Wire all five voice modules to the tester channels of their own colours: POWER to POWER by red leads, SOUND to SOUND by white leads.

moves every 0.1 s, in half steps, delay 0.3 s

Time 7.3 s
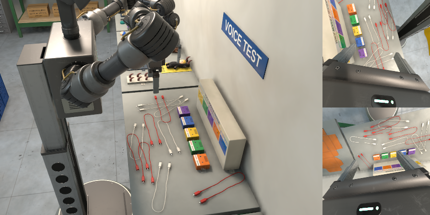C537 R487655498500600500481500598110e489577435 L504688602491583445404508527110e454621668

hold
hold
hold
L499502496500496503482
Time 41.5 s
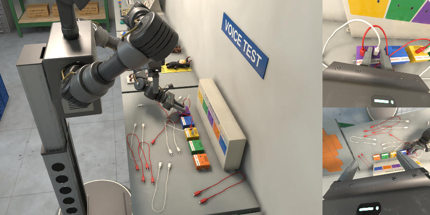C537 R486655498500600500481500598110e489577435 L530758592586549490488500401024e449692653

R525608529489556495460e560542585 L425434536467484526500
R529616531488562494460e567558595 L427426546451476537500e455396593
R530614528489560491460e562564591 L429432555447472543500
R527612525490556490464e556572586 L428440561449468546500
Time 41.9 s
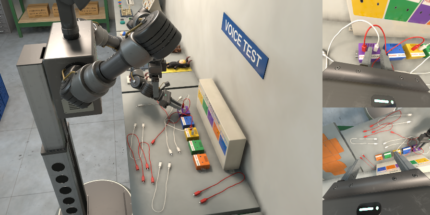C537 R489664500501600497496503600089e492578441 L523753593585551490490497401024e446690657

R525612521493550490500e548580581 L423450567451464549500
R523618523495550489500e544588579 L417454576452460554500
R523624523494548487500 L411464585451454559500
R523630525494548487500 L407472590453448565500
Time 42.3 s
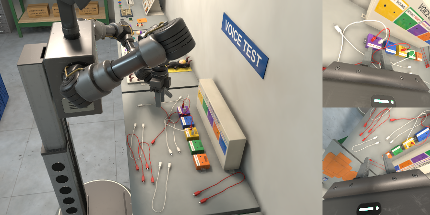C537 R494686506503599488536510593031e505591459 L509740603572568483512465407024e437669674

R523634523494548487500 L407482593455442568500
R522634521494546487500 L409490589461438569500
R522636517492544486500 L417502581466438570500
R520636518494544485500 L428510568473440568500
